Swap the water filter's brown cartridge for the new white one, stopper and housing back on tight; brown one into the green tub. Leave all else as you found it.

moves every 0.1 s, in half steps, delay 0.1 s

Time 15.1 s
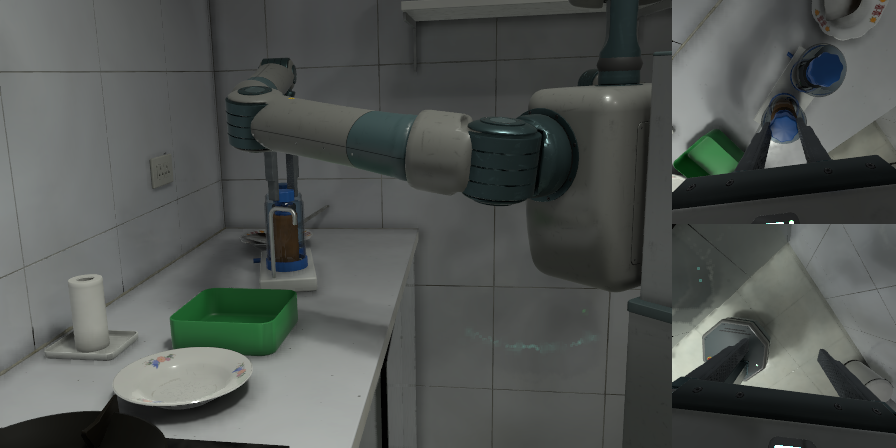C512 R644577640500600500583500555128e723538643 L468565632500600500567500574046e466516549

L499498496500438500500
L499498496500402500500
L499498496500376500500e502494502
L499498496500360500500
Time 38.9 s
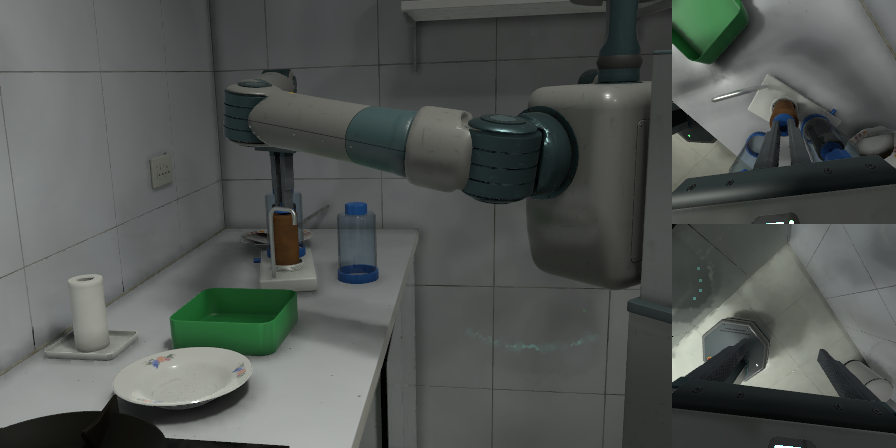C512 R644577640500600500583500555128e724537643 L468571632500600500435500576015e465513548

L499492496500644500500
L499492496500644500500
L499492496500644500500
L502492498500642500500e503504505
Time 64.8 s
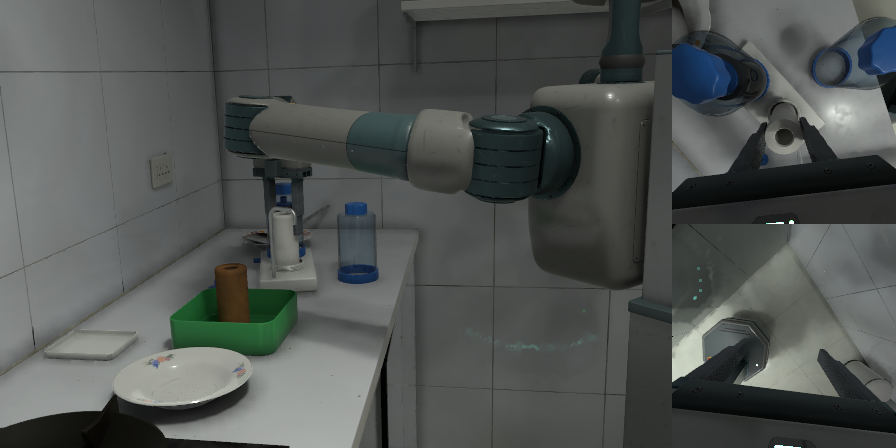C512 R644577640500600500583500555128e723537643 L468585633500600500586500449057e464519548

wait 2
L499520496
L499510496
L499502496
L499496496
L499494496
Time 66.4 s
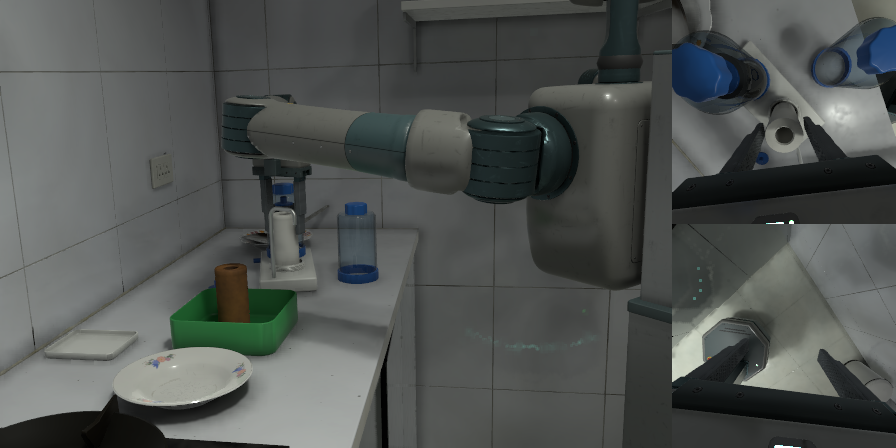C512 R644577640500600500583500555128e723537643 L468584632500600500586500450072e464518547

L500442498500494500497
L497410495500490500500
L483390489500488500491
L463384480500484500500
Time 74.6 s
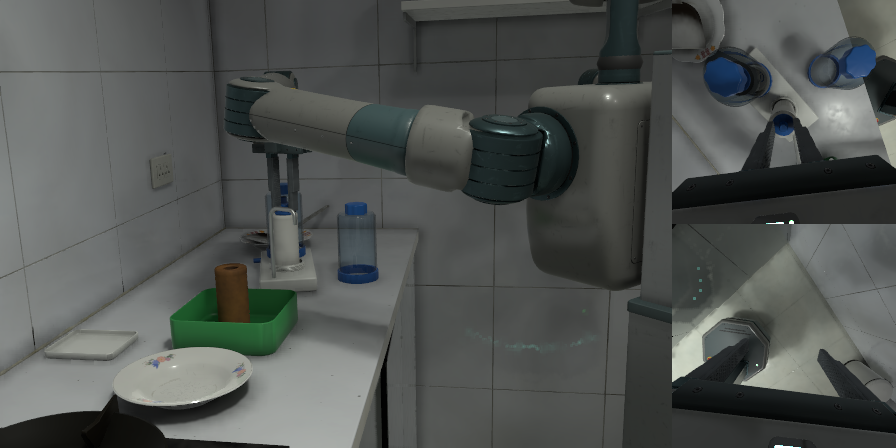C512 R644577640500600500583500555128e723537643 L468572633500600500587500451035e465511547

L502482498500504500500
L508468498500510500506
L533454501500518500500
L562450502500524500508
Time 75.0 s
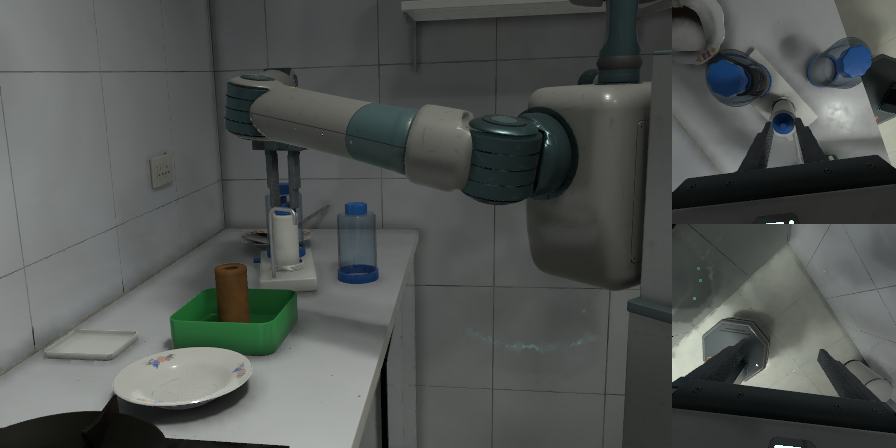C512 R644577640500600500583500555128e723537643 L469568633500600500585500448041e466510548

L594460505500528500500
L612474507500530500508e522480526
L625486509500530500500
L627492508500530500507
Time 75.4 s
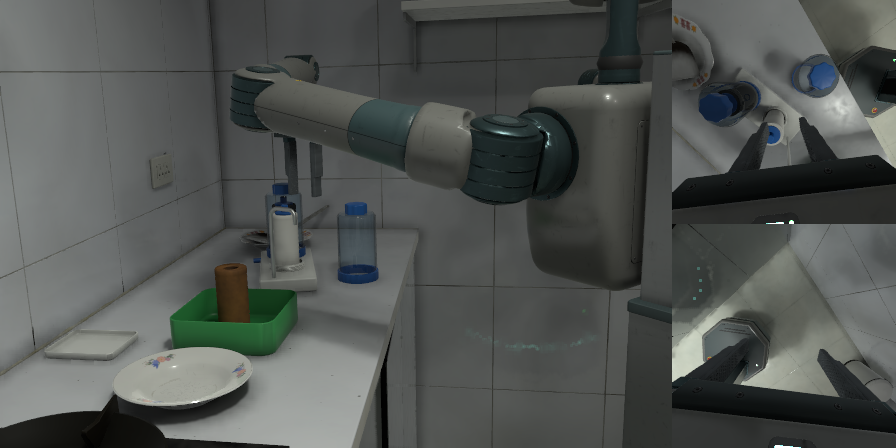C512 R644577640500600500583500555128e723538643 L482564634500600500578500437057e468507550

L625492507500530498500
L618494506500528498500
L595498505500524498500
L572504502500518498500
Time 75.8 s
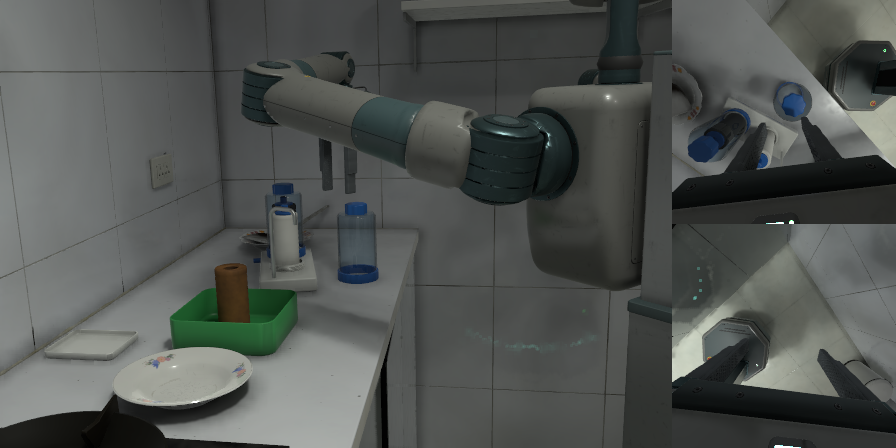C512 R644577640500600500583500555128e723538643 L503563636500600500566500425064e473505557

L543504500
L520502499502506500503
L508500498
hold
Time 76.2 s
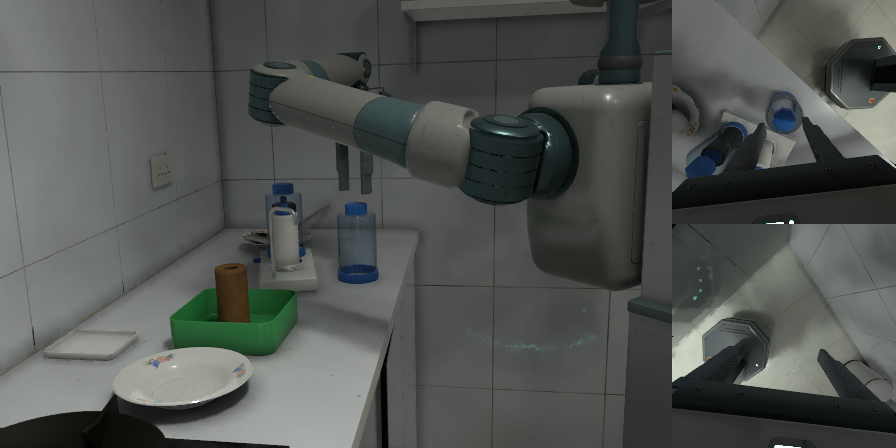C512 R644577640500600500583500555128e723538643 L508563636500600500562500422067e474506558

hold
hold
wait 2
L497512497500500500494
L497526495
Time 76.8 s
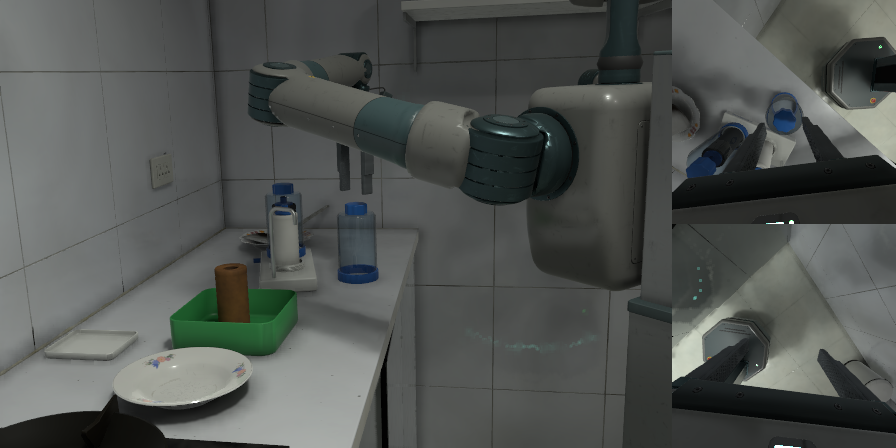C512 R644577640500600500583500555128e723538643 L508563636500600500562500421067e474506558

L497544495e494522501
L499554494e494526501
L499550496
L499540496
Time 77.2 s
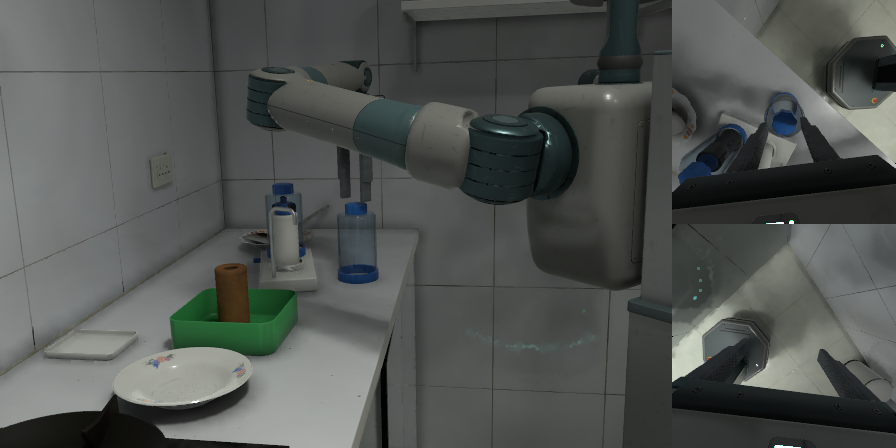C512 R644577640500600500583500555128e723537643 L508569636500600500562500421061e473508558

L499524496
hold
hold
L500500498500500498460
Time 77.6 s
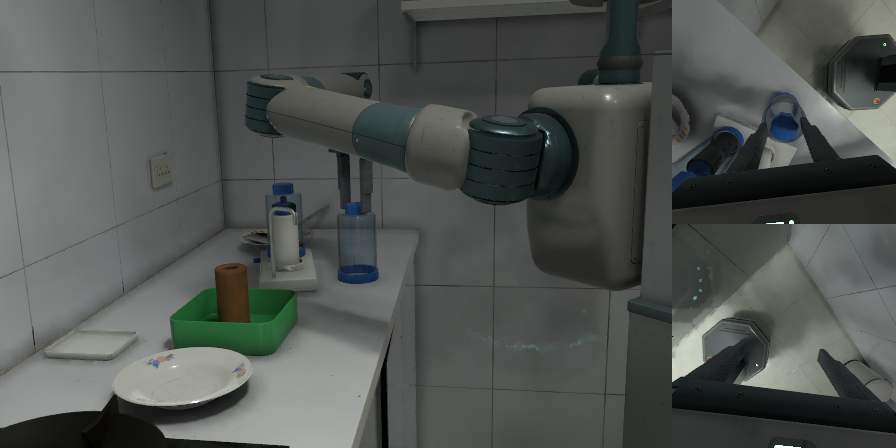C512 R644577640500600500583500555128e723538643 L508574636500600500562500421061e473511558

L500498498500500498460
L500498498500500500460
hold
hold
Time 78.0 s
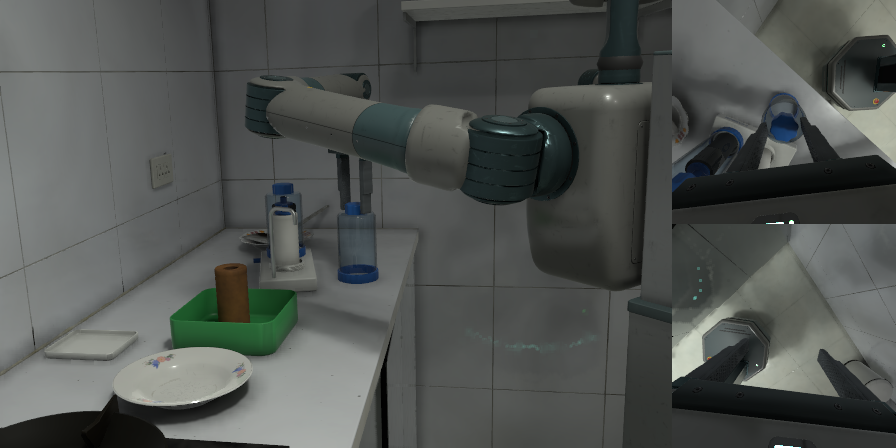C512 R644577640500600500583500555128e723538643 L508574636500600500562500421061e473511558

L501498496500500500490
L500498498500500500490
L500498498500500500490
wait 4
L499480496500496500500
L497458497500494500500
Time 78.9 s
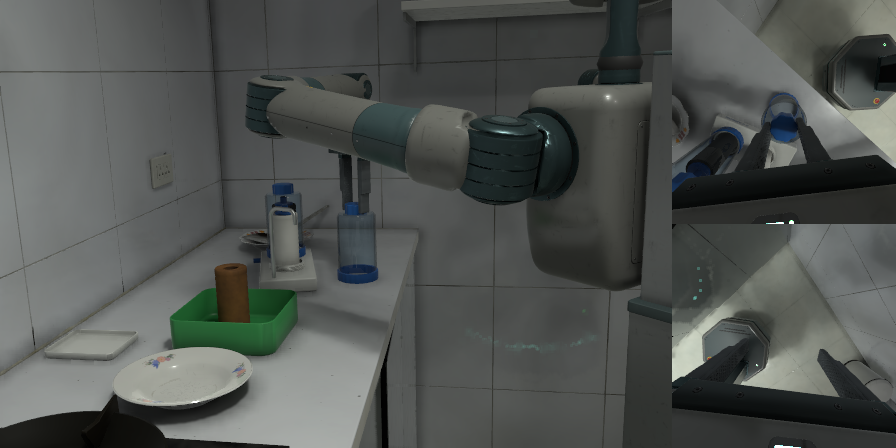C512 R644577640500600500583500555128e723538643 L508574636500600500562500422047e473511558

L489424496500490500500
L478398495500486500500
L466378493502482500500
L455370492502480500500e509436486
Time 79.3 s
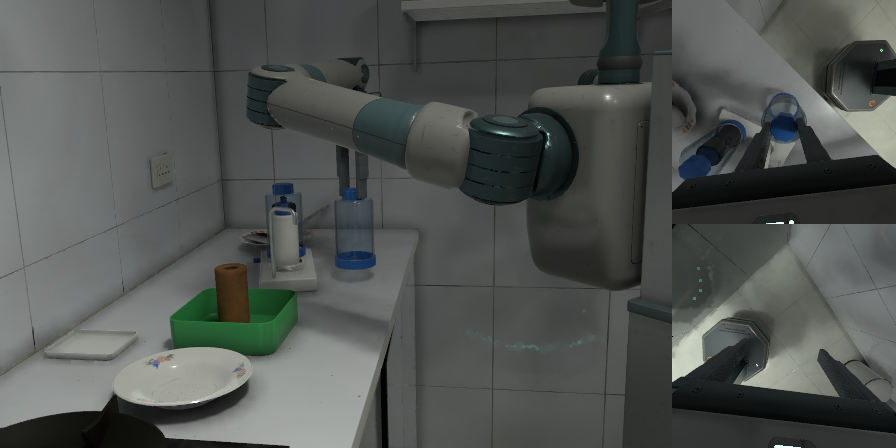C512 R644577640500600500583500555128e723538643 L506564636500600499566500425047e474507558

L449366491500478500500e516418482
L445368492500476500500e525406482
L441370491500474500500e532396480
L432374491500472500500e538398479
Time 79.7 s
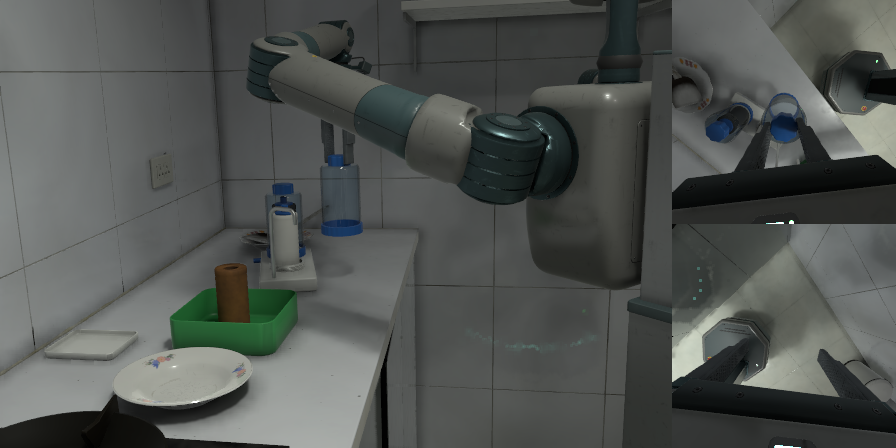C512 R644577640500600500583500555128e723537643 L499544635501600499574499433047e475495555

L414390491502470502500e534414480
L397412489502470502500e524442486
L382440488502472502500e511474493
L378466487500476502500e503498503
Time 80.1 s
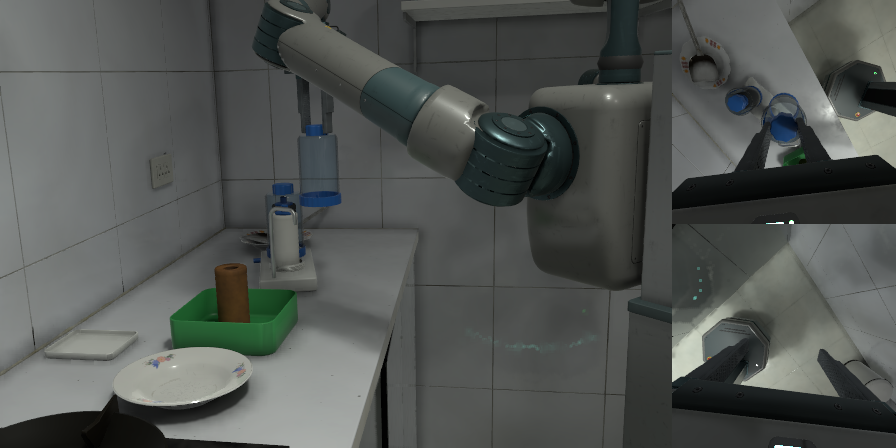C512 R644577640500600500583500555128e723538643 L486528634501600500584499446047e480481551

L393484487500480502500e499508506
L417494488500486502500e500510508
L449498491
L476498493500496500500
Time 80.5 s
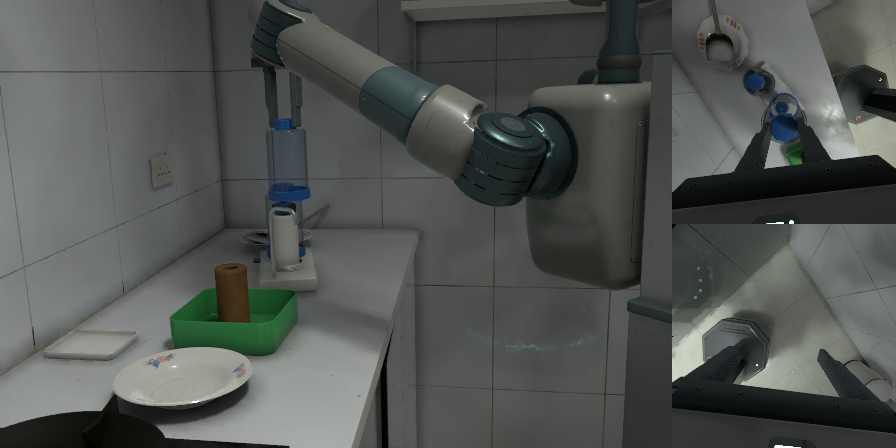C512 R643577640500600500583500555128e723538643 L469526633500600500589500455047e480481551

hold
hold
hold
hold
L499516496
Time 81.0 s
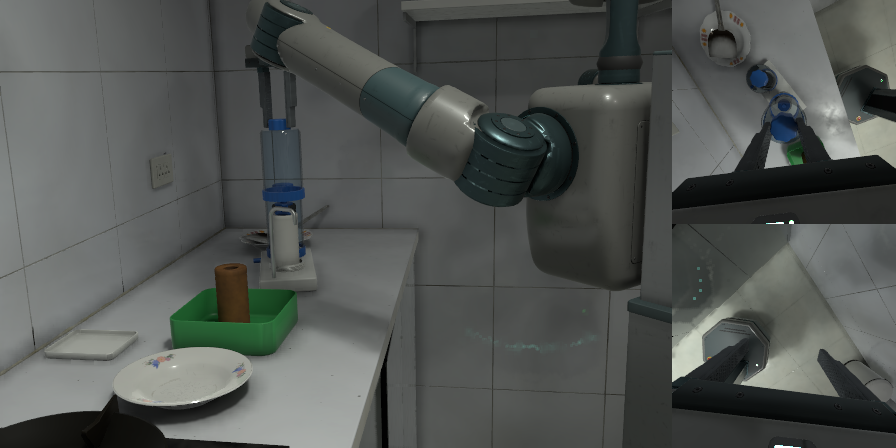C512 R644577640500600500583500555128e723538643 L468526633500600500590500456047e480481551

L499538494
L499574494
L499602494
L499624496e460556487
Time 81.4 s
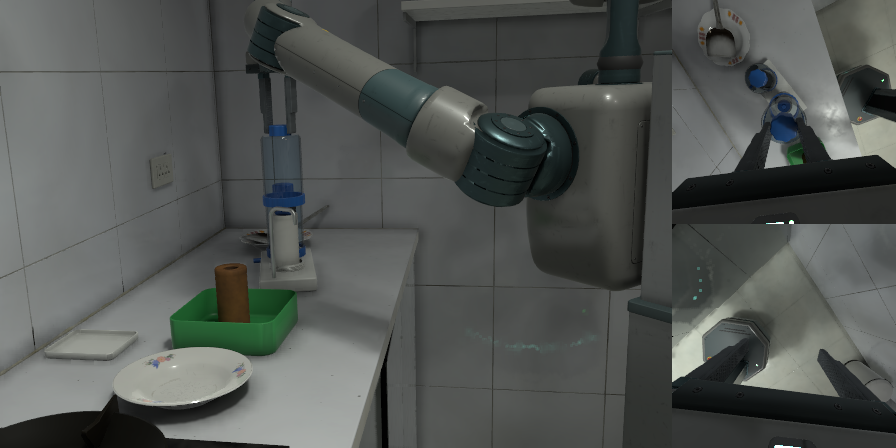C512 R644577640500600500583500555128e723538643 L468530632500600500590500456047e478484550

L501632496e463558490
L501624496e470554493
L501608496
L499580496
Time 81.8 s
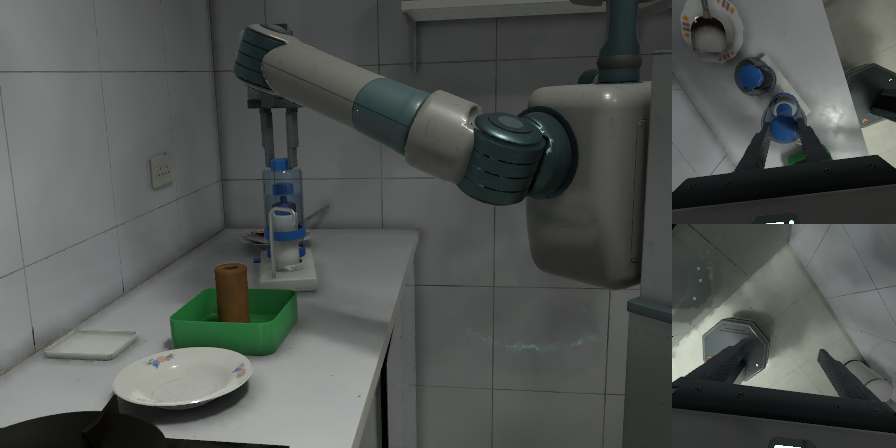C512 R644577640500600500583500555128e724537643 L468550632500600500590500456047e472492547

L501556496
L501540496
L501528496
L499518496
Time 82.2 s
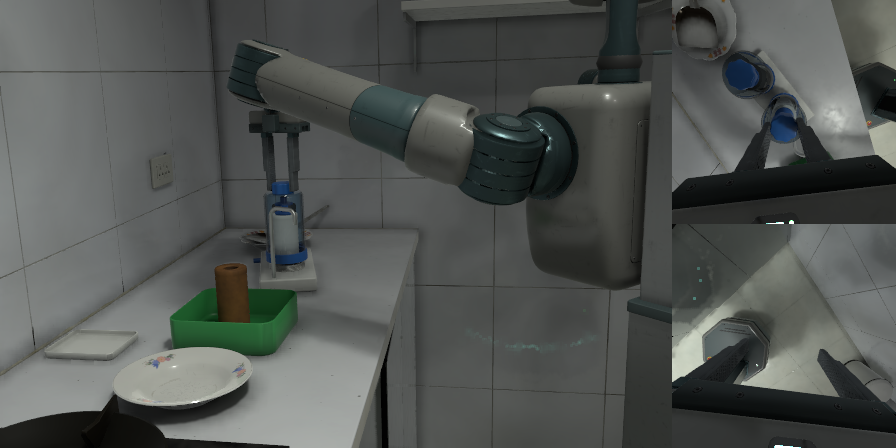C512 R644577640500600500583500555128e724537643 L468561632500600500590500456047e469497547

hold
L500502498
hold
hold
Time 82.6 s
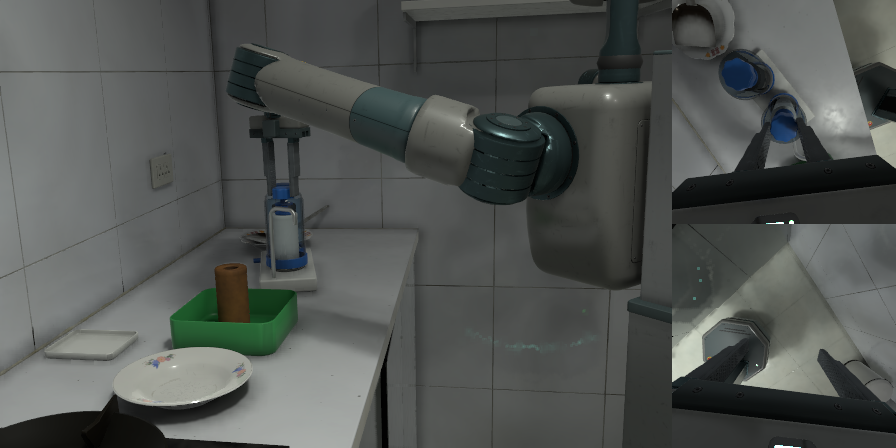C512 R644577640500600500583500555128e724537643 L468563632501600500590499456046e469498547

L500502498500528500500
L500502498500558500500
L500502498500594500500e501510504
L500502498500620500500
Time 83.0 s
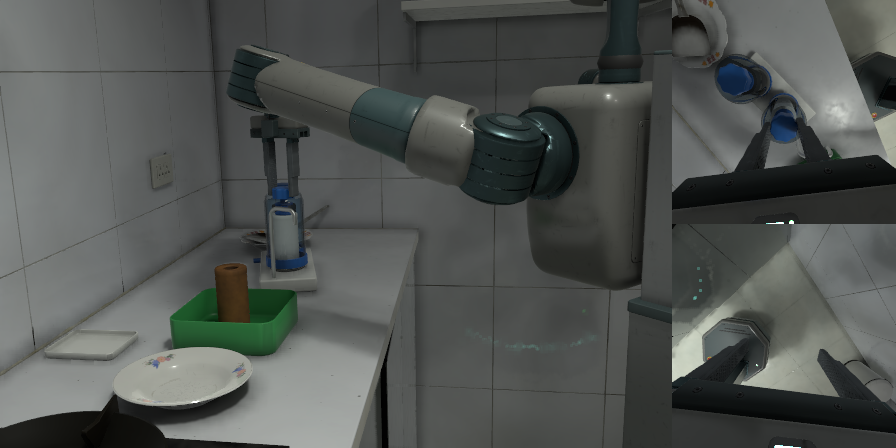C512 R644577640500600500583500555128e723537643 L468563632501600500582499442046e468499547

L500502498500636500500
L500502498500644500500
L500502498500648500500e499516504
L500502498500648500500
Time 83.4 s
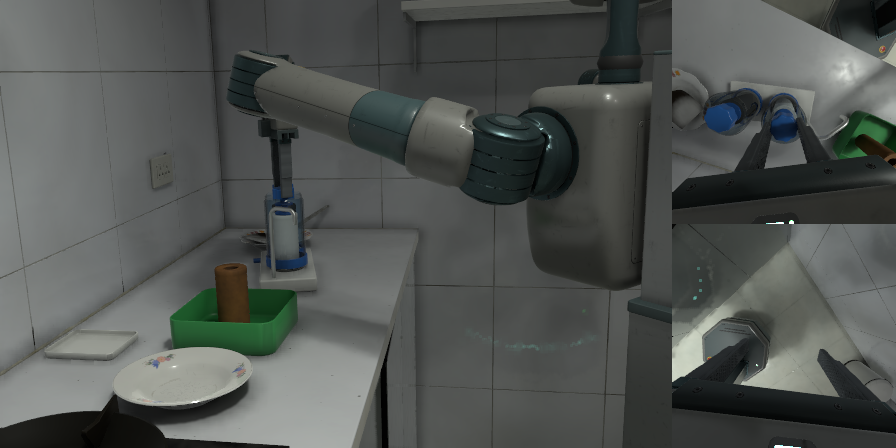C512 R644577640500600500583500555128e723538643 L468563632500600499517499401046e468502547

L502502498500648500500
L502502498500648500500
L501502496500650500500e497516505
L501502496500650500500
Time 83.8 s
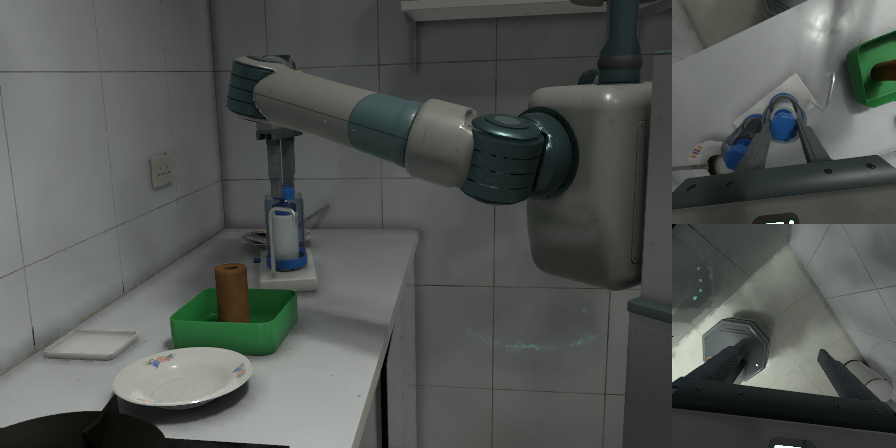C512 R644577640500600500583500555128e723537643 L468563632500600500443499418046e467504547

L501502496500650500500
L501500496500648498500e499516504
L501500496500648498500
L501500496500648498500
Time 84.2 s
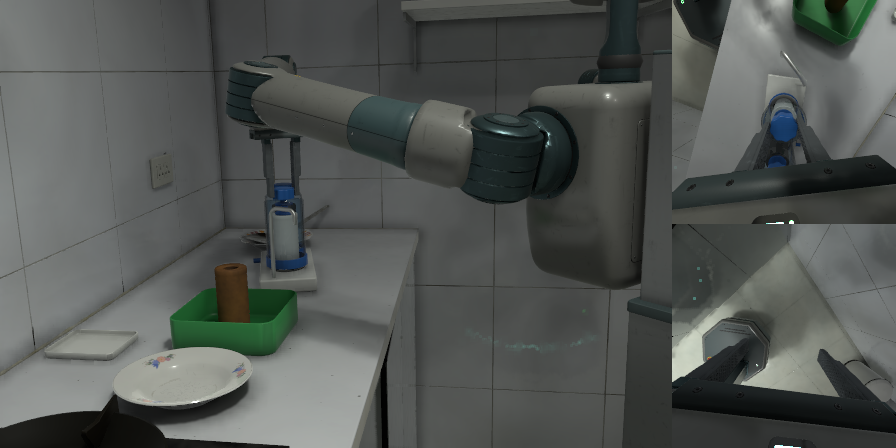C512 R644577640500600500583500555128e724537643 L468564633499600500404500472046e467505547

L501500496500648498500e501512506
L499500496500648500500
L499500496500648500500
L499500496500648500500e500514508
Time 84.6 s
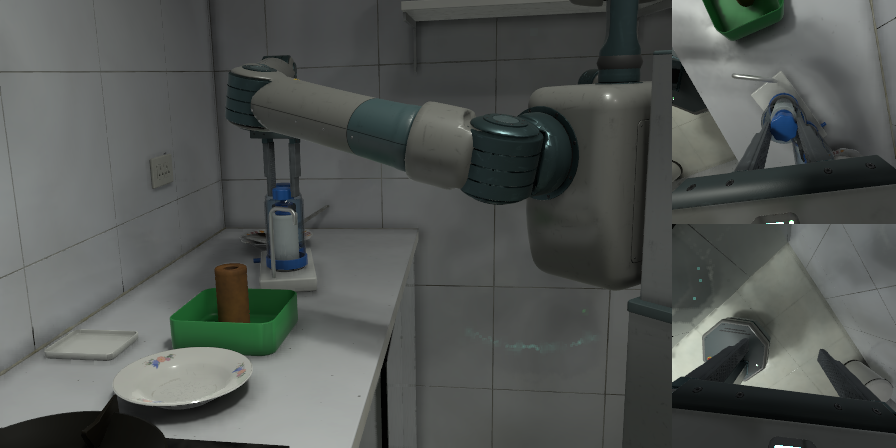C512 R644577640500600500583500555128e724537643 L468564633500600500412499548046e466507547

L499500496500648500500
L499500496500648500500e502508508
L499500496500648500500
L499500496500648500500
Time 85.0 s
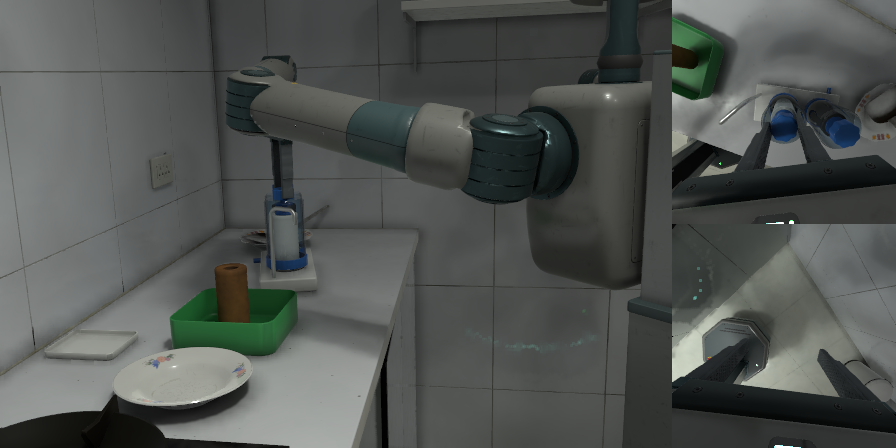C512 R644577640500600500583500555128e723537643 L468564632500600501481499598046e466509547

L499500496500646500500e502508508
L499500496500646500500
L500500498500646500500
L500500498500644500500e504506507
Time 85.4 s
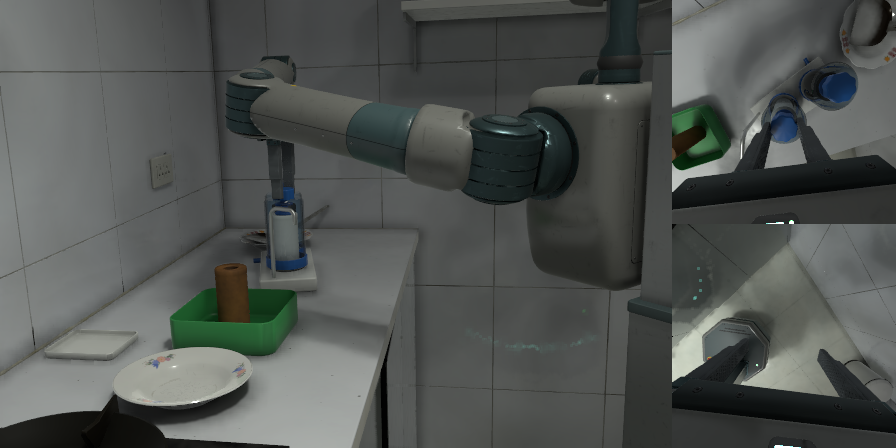C512 R644577640500600500583500555128e723537643 L468564632500600500555499583046e466510548

L500500498500630500500
L500500498500610500514
L500500498500574500500
L500500498500542500500
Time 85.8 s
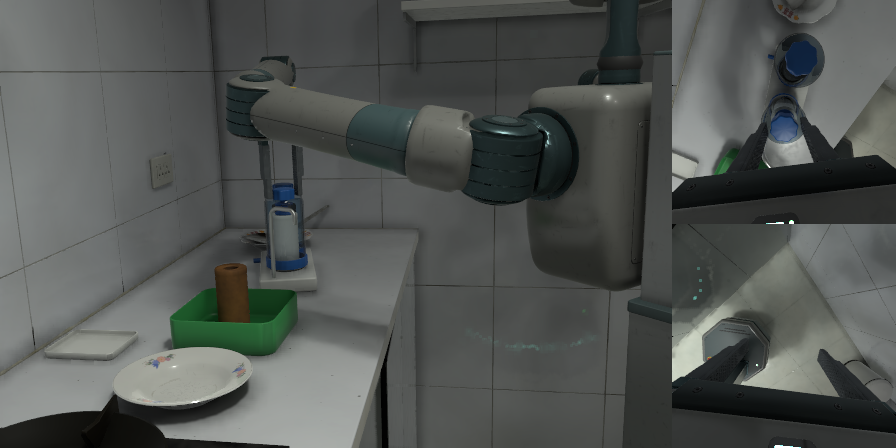C512 R644577640500600500583500555128e723538643 L468564632500600500592499540060e466511548

hold
L501498496500500502500
L501498496500472500500
L499498496500440500500
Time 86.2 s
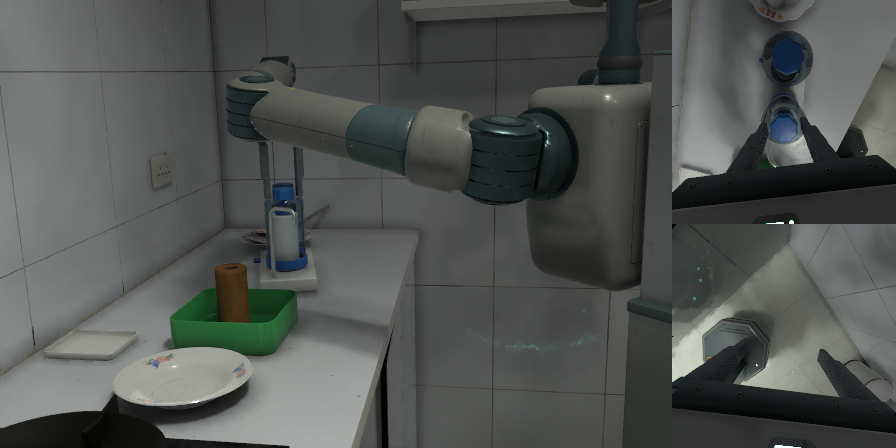C512 R644577640500600500583500555128e723538643 L468564632500600500595500531060e466511548

L500498498500404500500e503496505
L500498498500378500500
L500498498500362500500
L501498496500354500500e503492503
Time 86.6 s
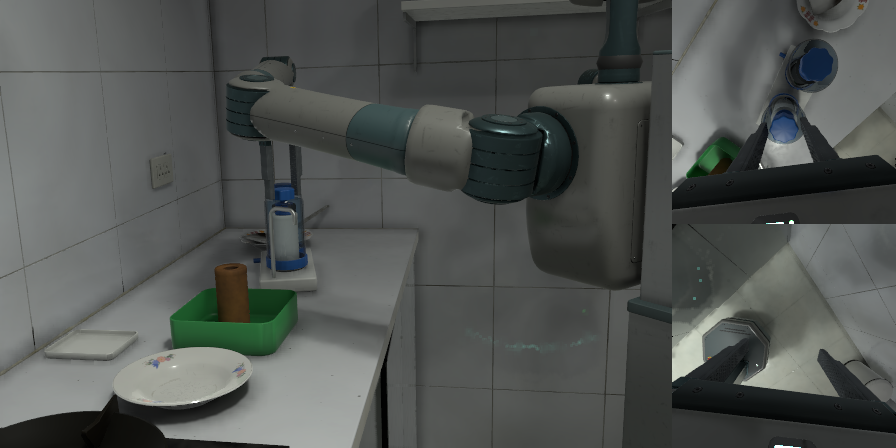C512 R644577640500600500583500555128e723537643 L468564632500600500571500571060e466511548

L499498496500352500500
L499498496500350500500
L499498496500350500500e505490503
L500498498500350500500
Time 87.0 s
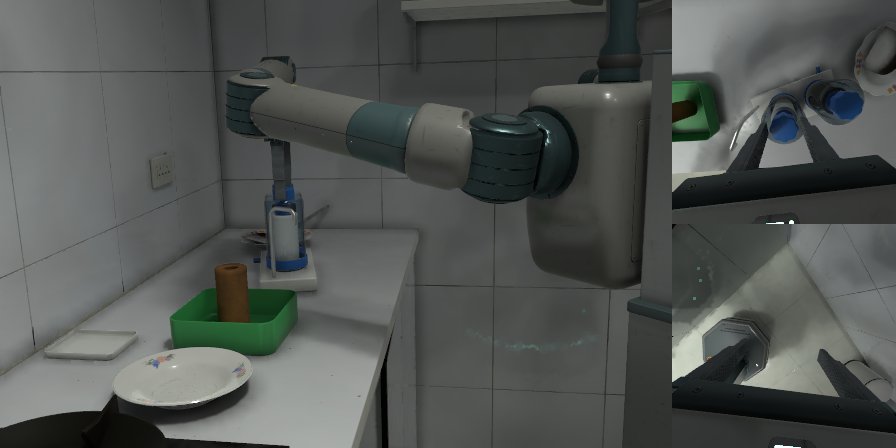C512 R644577640500600500583500555128e724537643 L468564632500600500501500600060e466510548

L500498498500352500500
L500498498500352500500e505490505
L501498496500352500500
L501498496500350500500
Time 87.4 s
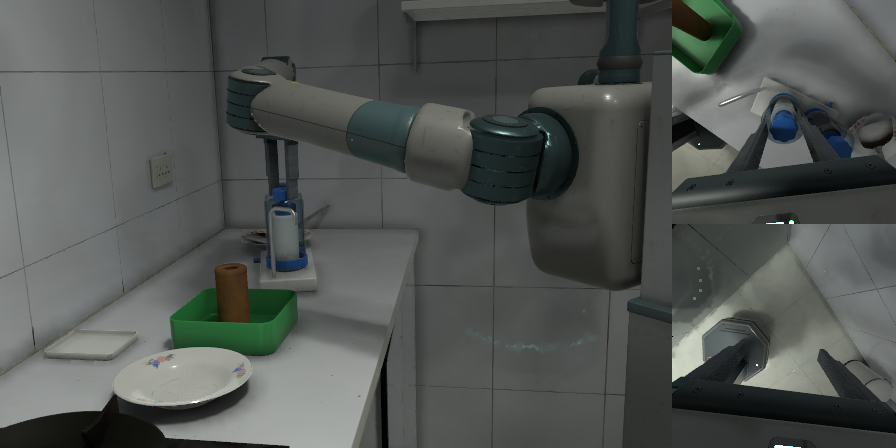C512 R644577640500600500583500555128e723538643 L468564632500600500430500571060e466508548

L501498496500350500500e505488503
L499498496500350500500
L500498498500352500500
L500498498500352500500
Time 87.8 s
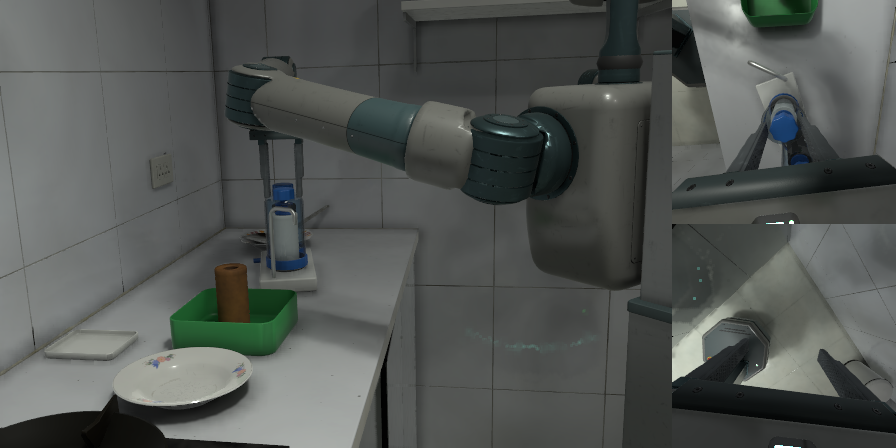C512 R644577640500600500583500555128e723537643 L468564632500600500400500490060e467506547

L500498498500352500500e506492507
L500498498500350500500
L500498498500350500500e507486505
L501498496500350500500
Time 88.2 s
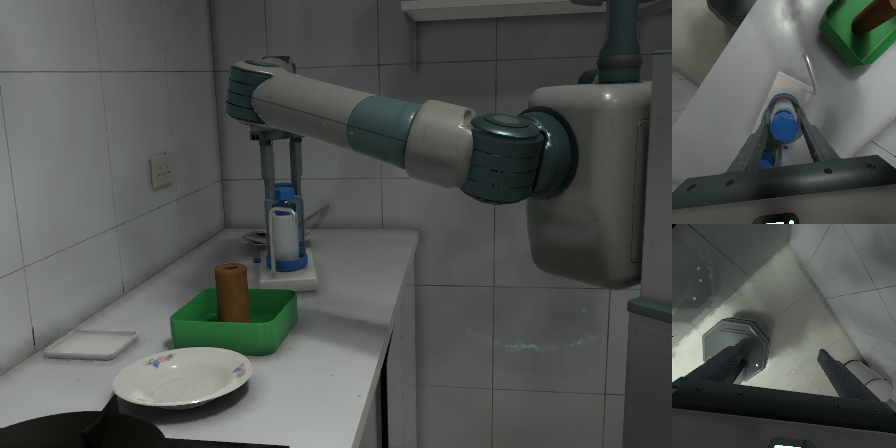C512 R644577640500600500583500555128e723537643 L468564632500600500429500429060e467505547

L501498496500352500500
L501498496500354500500e507484503
L500500498502366500500
L500498498502386500500
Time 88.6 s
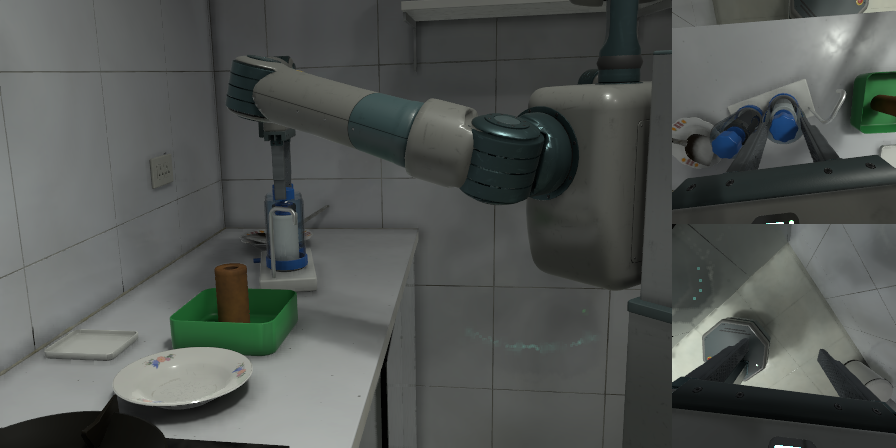C512 R644577640500600500583500555128e723537643 L468564632500600499499499400060e467503547

L499498496500422500500
L499498496500456500500
hold
hold
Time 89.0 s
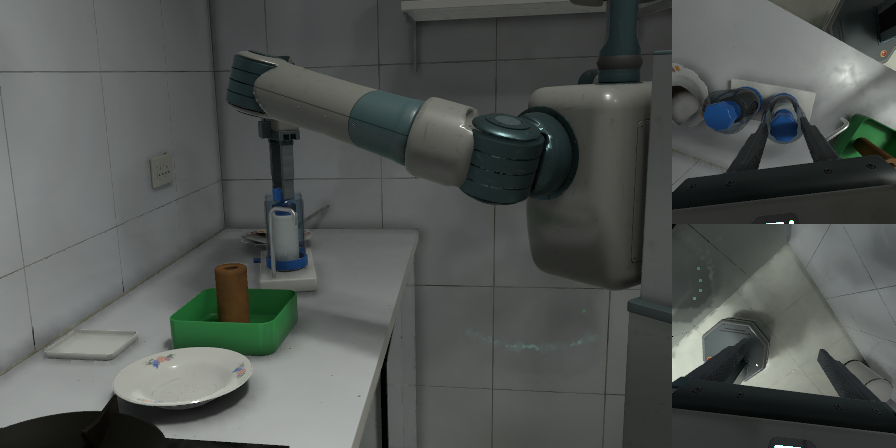C512 R644577640500600500583500555128e723537643 L468564632500600500541500409060e468501547

hold
hold
L500498498500500500460
L500498498500500500460
L502498498500500500460
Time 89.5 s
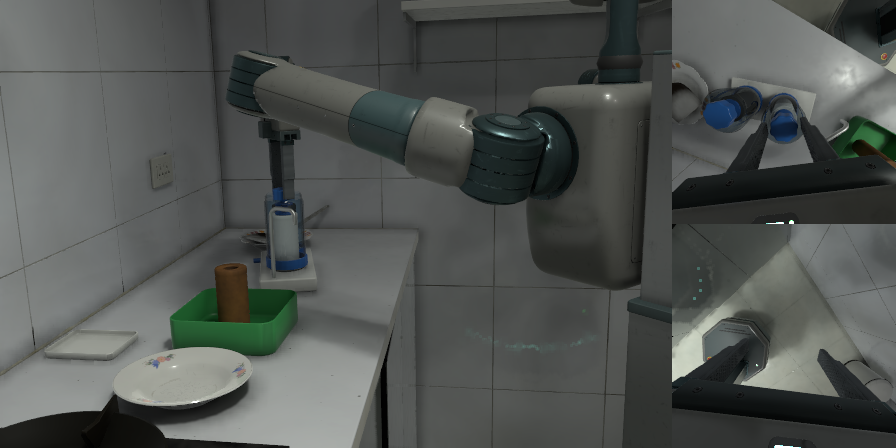C512 R644577640500600500583500555128e723537643 L468564632500600500541500409046e468501547

L502498498500500500490
L502498498500506500490
L502498498500530500490
L502498498500562500500
L500498498500596500500e501510504
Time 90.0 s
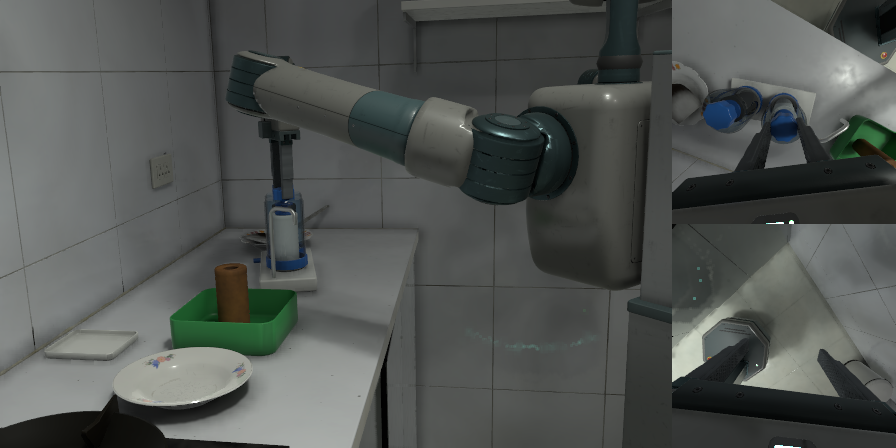C512 R644577640500600500583500555128e723537643 L468564632500600500539500408046e468501547

L500498498500622500500
L501498496500638500500
L501498496500646500500e499514504
L501498496500648500500
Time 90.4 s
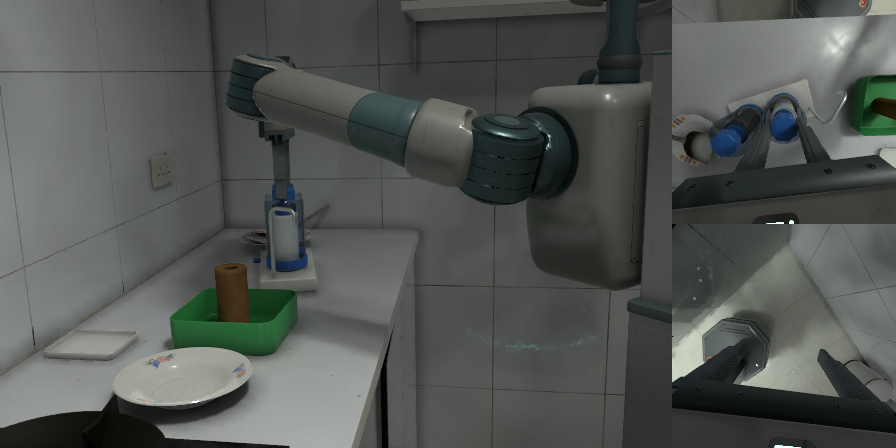C512 R644577640500600500583500555128e723537643 L468564632500600500474500403046e467503547

L502498498500648500500
L502498498500648500500e500516508
L502498498500650500500
L499498496500650500500e500512508
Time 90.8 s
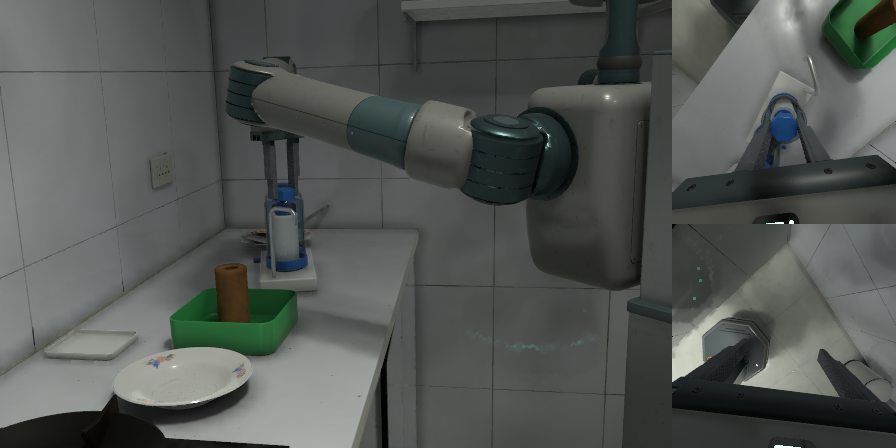C512 R644577640500600500583500555128e723538643 L468564632500600500419500441046e467505547

L499498496500650500500
L499498496500648500500
L499498496500648500500e501508506
L499498496500650500500
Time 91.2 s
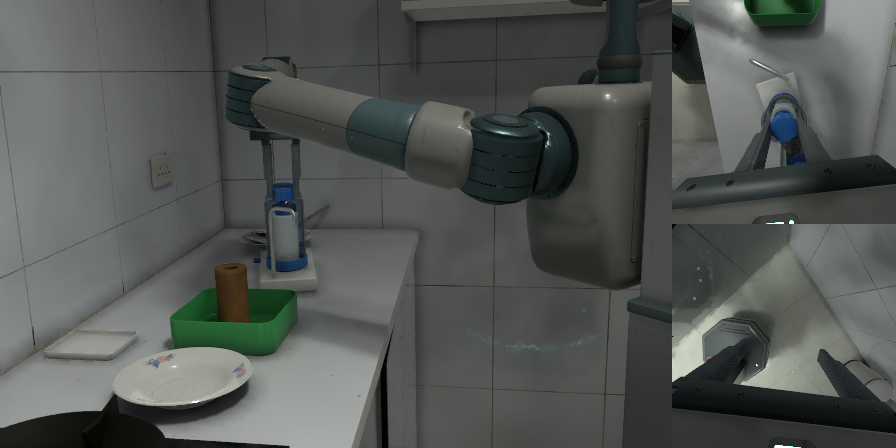C512 R644577640500600500583500555128e724537643 L468564632500600500401500517046e466507547

L499498496500650500500
L499498496500650500500
L499498496500648500500e502510508
L500498498500648500500
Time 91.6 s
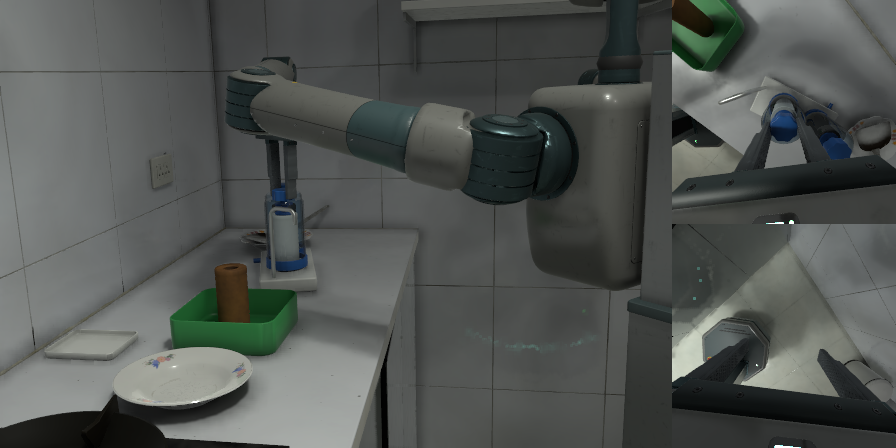C512 R644577640500600500583500555128e723538643 L468564632500600500442500582046e466508547

L500498498500648500500
L500498498500650500500e504506507
L500498498500650500500
L500498498500650500500
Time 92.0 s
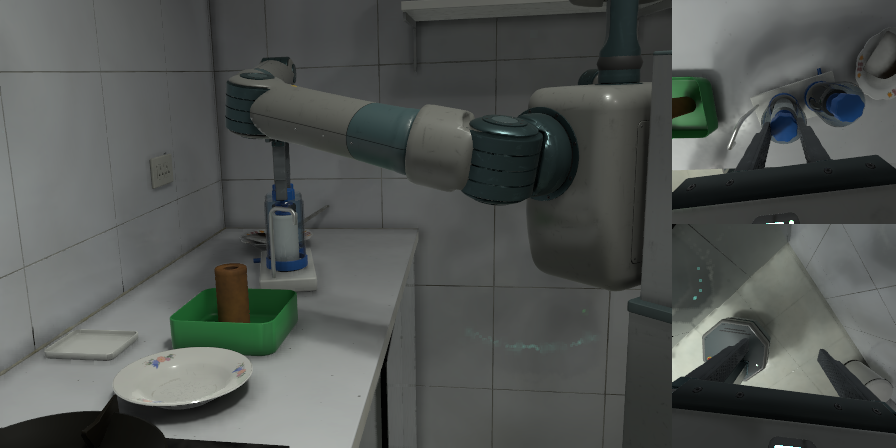C512 R644577640500600500583500555128e723538643 L468564632500600500517500599046e466510548

L500498498500646500500
L500498498500634500500e504504507
L500498498500614500514
L500498498500578500500
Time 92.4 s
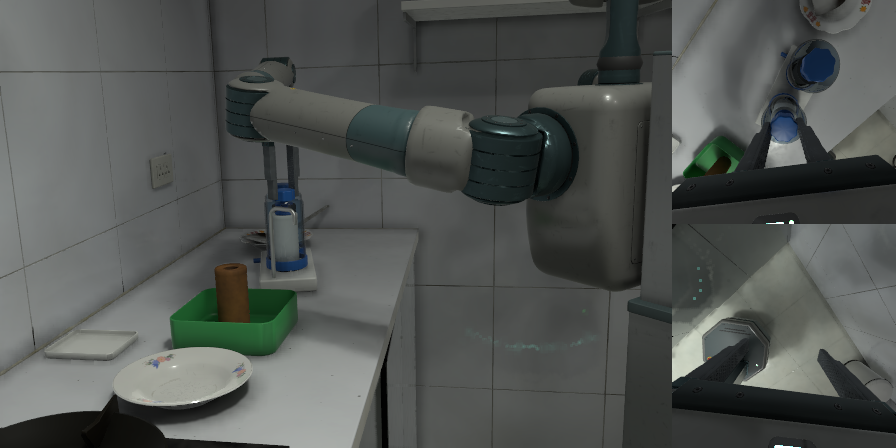C512 R644577640500600500583500555128e723538643 L468565632500600500581500559046e466511548

L502500498500544500500
L501500496
L501500496500502500500
L499498496500472500500
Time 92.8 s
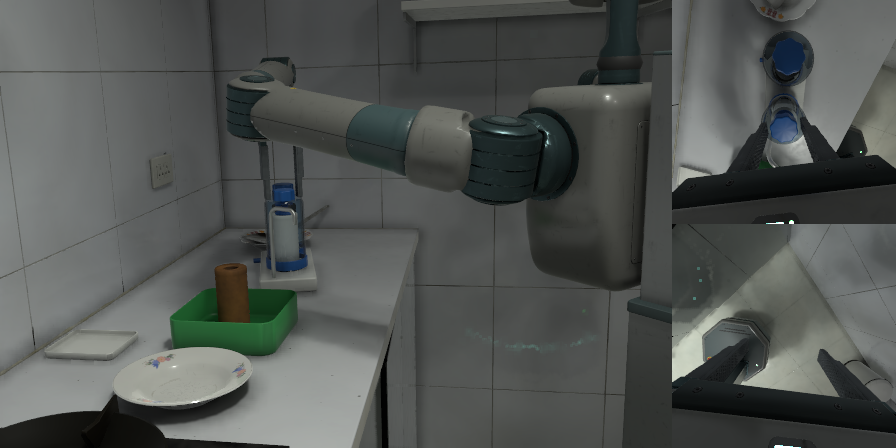C512 R644577640500600500583500555128e723538643 L468565632500600500596500529060e466511548

L499498496500438500500
L500498498500402500500
L500498498500376500500e503496505
L500498498500362500500
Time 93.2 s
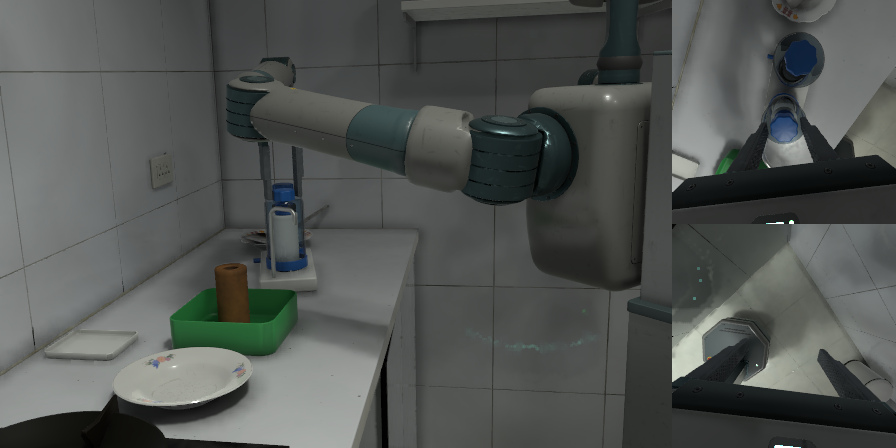C512 R644577640500600500583500555128e723538643 L468565632500600500582500557060e466511548

L499498496500354502500
L501498496500352500500e503492505
L501498496500350500500
L499498496500350500500
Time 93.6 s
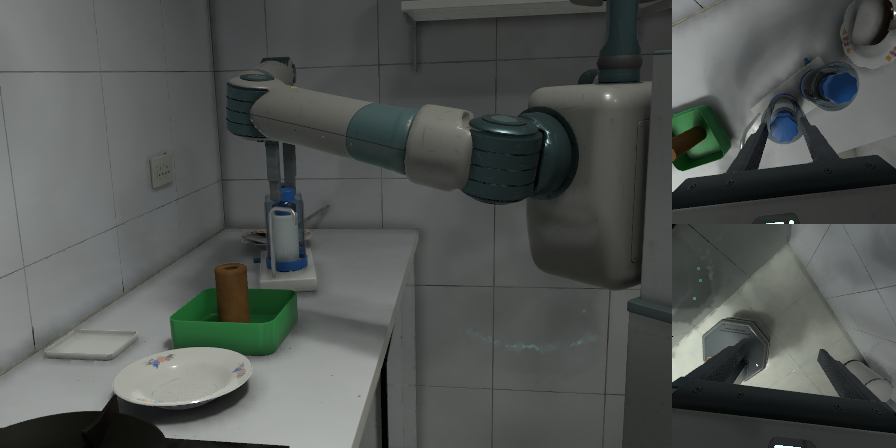C512 R644577640500600500583500555128e723537643 L468565632500600500529500596060e466510548

L499498496500350500500e504488501
L500498498500350500500
L500496498500350500500
L502498498500350500500
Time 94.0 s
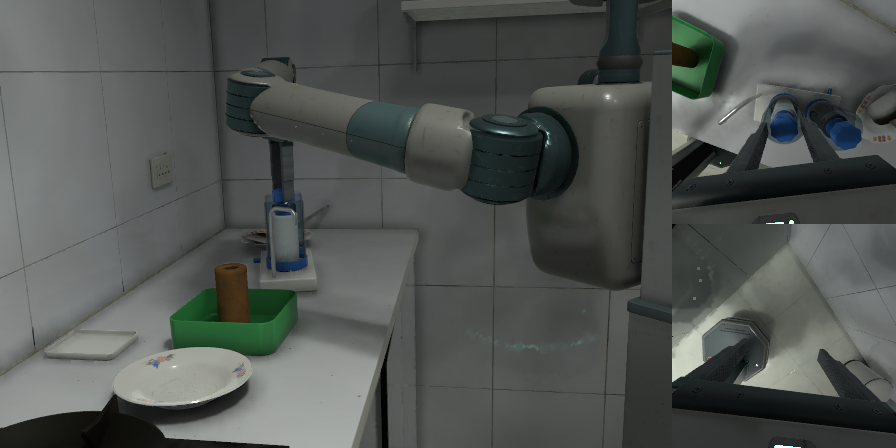C512 R644577640500600500583500555128e723538643 L468565632500600500453500588060e466508548

L500498498500350500500e505490505
L499498496500350500500
L499498496500350500500
L501498496500350500500e505490505
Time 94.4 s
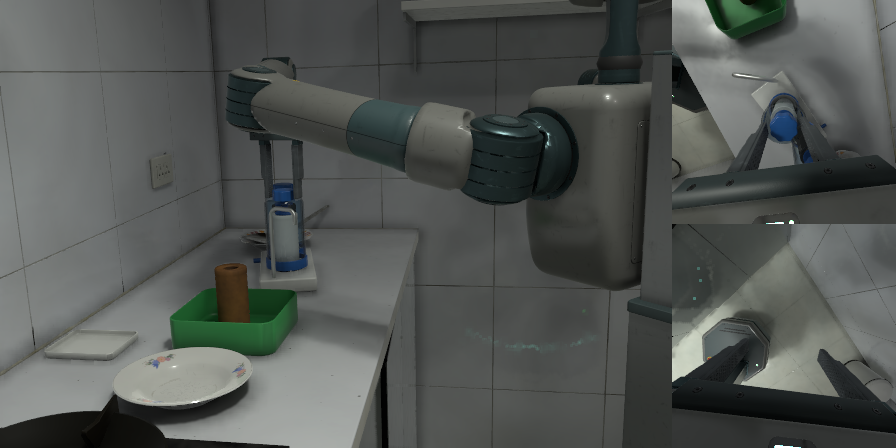C512 R644577640500600500583500555128e723537643 L468564632500600500402500519060e466507547

L502498498500350500500
L502498498500350500500
L500498498500350500500e506490507
L499498496500350500500
